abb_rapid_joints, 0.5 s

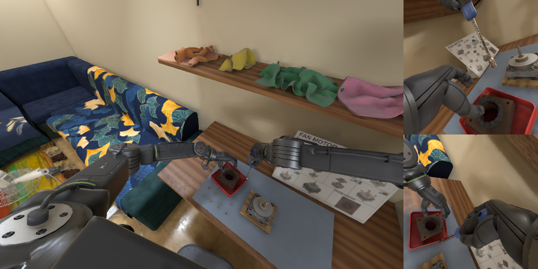R joints 98 39 -110 123 48 -65 84, 482 -69 305, 0 0 -100, 97 24 0, 23, tips 13 19 104, 21 55 106, 5 55 105, -9 36 47, -18 35 43. L joints 52 34 -83 79 118 -23 -50, 518 15 141, -4 -43 -90, -51 79 -35, 49, tips 13 -8 104, 20 -70 106, 5 -70 105, -8 -34 55, -18 -33 50. Torso joints 841. Base. Camera 132 28 753, 66 23 -71, 33 -94 0
T_ROB_R: MoveAbsJ [97.9,38.5,-110.3,122.9,47.8,-65.1,84.0], vmax, fine, tool0;
T_ROB_R: g_MoveTo 22.8;
T_ROB_R: Set_thumb [12.9,19.4,104.4];
T_ROB_R: Set_index [20.9,54.6,106.1];
T_ROB_R: Set_middle [5.5,55.1,104.9];
T_ROB_R: Set_ring [-8.5,35.9,47.2];
T_ROB_R: Set_little [-18.1,34.6,43.0];
T_ROB_L: MoveAbsJ [51.8,33.7,-82.9,79.1,118.3,-23.4,-50.4], vmax, fine, tool0;
T_ROB_L: g_MoveTo 48.9;
T_ROB_L: Set_thumb [12.6,-8.5,104.5];
T_ROB_L: Set_index [19.7,-69.9,105.6];
T_ROB_L: Set_middle [5.4,-70.1,105.4];
T_ROB_L: Set_ring [-8.1,-33.9,55.5];
T_ROB_L: Set_little [-18.0,-32.6,50.0];
Set_torso [841.1];
Set_base [0.0,0.0,0.0];

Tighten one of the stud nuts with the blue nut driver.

T_ROB_R: MoveAbsJ [97.9,38.5,-110.3,122.9,47.8,-65.2,84.0], vmax, fine, tool0;
T_ROB_R: g_MoveTo 8.0;
T_ROB_R: Set_thumb [14.5,31.2,101.6];
T_ROB_R: Set_index [19.5,46.9,103.9];
T_ROB_R: Set_middle [5.3,51.3,103.4];
T_ROB_R: Set_ring [-8.5,35.7,47.1];
T_ROB_R: Set_little [-17.8,34.6,43.0];
T_ROB_L: MoveAbsJ [51.8,33.7,-82.9,79.1,118.2,-23.4,-50.4], vmax, fine, tool0;
T_ROB_L: g_MoveTo 49.6;
T_ROB_L: Set_index [19.7,-70.0,105.6];
T_ROB_L: Set_middle [5.4,-70.2,105.4];
T_ROB_L: Set_ring [-8.1,-33.8,55.2];
T_ROB_L: Set_little [-17.9,-32.6,50.1];
Set_base [-0.7,2.2,-14.2];
